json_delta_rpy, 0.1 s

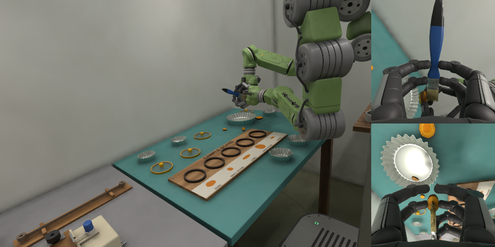R 479 -68 125, 2 21 -98, -100 9 0, 7, tips 18 -13 128, 18 10 126, -18 17 130, -18 -18 130. L 495 6 186, 100 -8 -1, -2 -43 90, 10, tips 18 15 130, 18 -11 130, -18 -17 130, -18 19 130. Base. Camera -169 890 413, 75 -59 -30, -65 -74 -15

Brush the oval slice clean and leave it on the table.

{"right": {"position": {"x": -0.1, "y": -0.3, "z": 0.0}}, "left": {"position": {"x": -0.3, "y": 5.1, "z": 1.9}, "grip": 0.00}}
